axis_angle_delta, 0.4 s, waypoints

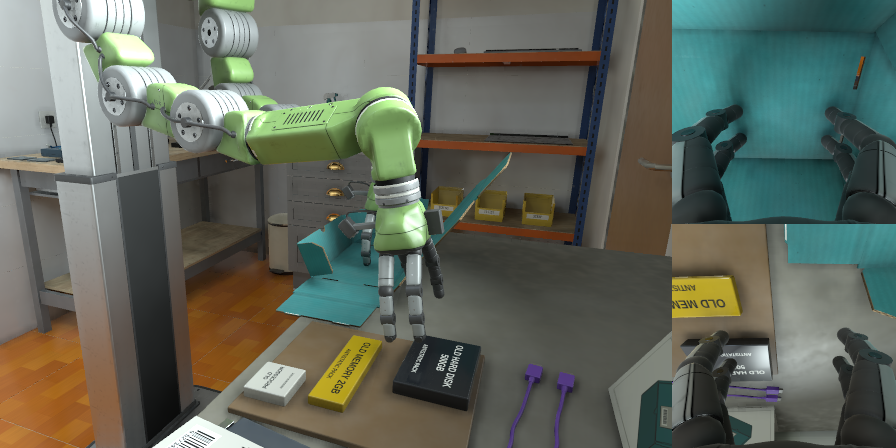R 685 -284 902, 21 1 -98, 0 100 1, 120, tips 19 -69 148, 18 67 148, -18 68 148, -18 -67 148. L 549 24 867, 1 0 -100, 0 100 0, 90, tips 19 53 147, 18 -53 146, -18 -53 146, -18 54 146. Base. Camera 806 -889 1189, -36 90 -27, 93 37 1

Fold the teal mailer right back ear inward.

right position: -4.6 3.5 0.0; rotation: -0.31 -0.94 0.12 1.1; gripper: 11.2; thumb: 0.0 0.7 0.0; index: 0.0 -0.8 0.1; middle: 0.0 -0.8 0.1; ring: 0.0 0.8 0.1
left position: -0.3 0.1 -1.2; rotation: 0.12 0.98 0.16 0.7; gripper: 8.9; thumb: 0.0 0.0 0.0; index: 0.0 0.0 0.1; middle: 0.0 0.0 0.0; ring: 0.0 -0.7 0.2
base: 0.0 0.0 0.0
